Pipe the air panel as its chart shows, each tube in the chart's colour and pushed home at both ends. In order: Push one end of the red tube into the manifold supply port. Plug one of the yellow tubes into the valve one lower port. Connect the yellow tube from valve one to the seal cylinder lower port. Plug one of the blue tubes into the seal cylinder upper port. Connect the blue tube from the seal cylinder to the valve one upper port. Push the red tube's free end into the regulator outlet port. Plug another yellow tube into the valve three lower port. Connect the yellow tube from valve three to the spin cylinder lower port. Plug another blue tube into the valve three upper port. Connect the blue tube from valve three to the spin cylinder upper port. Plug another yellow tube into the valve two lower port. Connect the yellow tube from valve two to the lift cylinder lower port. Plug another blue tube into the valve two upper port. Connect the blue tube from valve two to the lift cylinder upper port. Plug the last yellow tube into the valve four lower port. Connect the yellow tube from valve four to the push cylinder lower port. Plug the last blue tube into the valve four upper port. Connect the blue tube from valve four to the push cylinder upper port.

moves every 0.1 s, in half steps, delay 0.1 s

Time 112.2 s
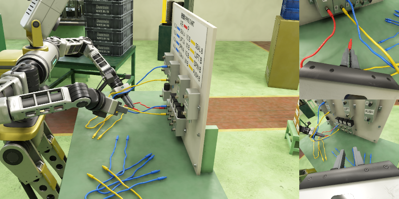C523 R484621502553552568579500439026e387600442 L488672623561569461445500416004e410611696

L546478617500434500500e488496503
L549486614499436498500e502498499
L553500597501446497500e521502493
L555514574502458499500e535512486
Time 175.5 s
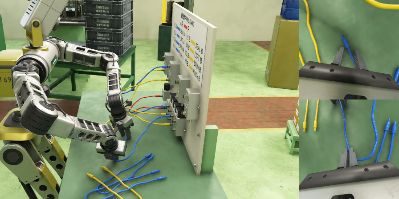C523 R475688526509582557599500484005e429605450 L482690572521595523574500432032e457615626

L500502500500500500467
hold
hold
hold
hold
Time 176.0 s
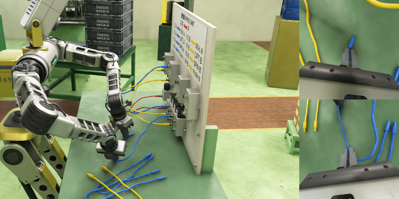C523 R475688526509582557599500484005e429605450 L482690572521595523574500432005e457615626

hold
hold
hold
hold
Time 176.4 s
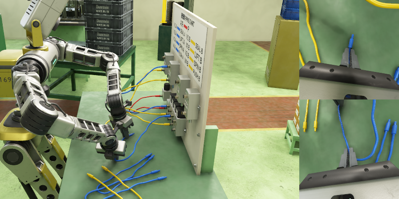C523 R475688526509582557599500484005e429605450 L482690572521595523574500432005e457615626

hold
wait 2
R501500497500500500522
hold
hold
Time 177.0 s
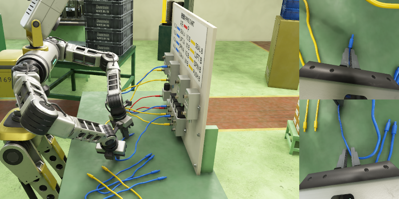C523 R475688526509582557599500484026e429605450 L482690572521595523574500432005e457615626

hold
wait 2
R499486487 L498488501
R496462471 L495464498
R496434458500504500500 L490434502
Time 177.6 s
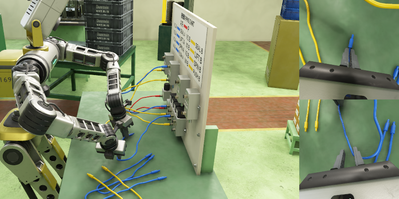C523 R475686525509581557599500484027e428604449 L482688571521595522574500432005e457614626

R499414450504508500500 L486410513502502499500
R507398447512516497500 L483398530504506500500
R516384449520526495500 L478394543505508502500
R523376450522534495500 L476392555507508501500
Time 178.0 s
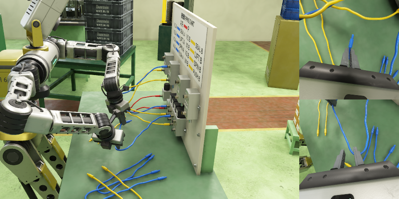C523 R475666517515576563597500476026e413601444 L478669572522596519571497430005e458605631

R529376443520538491500e407512489 L479396571511510500500e490430560
R524370461525536487500e421518496 L480398562503516501500
R524372465525534487500e439520501 L484402571503518501500
R521388469521530488500 L489412582501520502500
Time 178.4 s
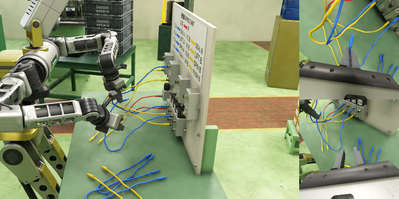C523 R480639507538562568587500452027e394603441 L474647585524595519564500423005e456591644

R518410477517522490500 L495422590500522500500
R511442486512514492500 L500432597500524500500
R506474493 L506438600503524501500
R502494499502502499500 L513444602503524501500
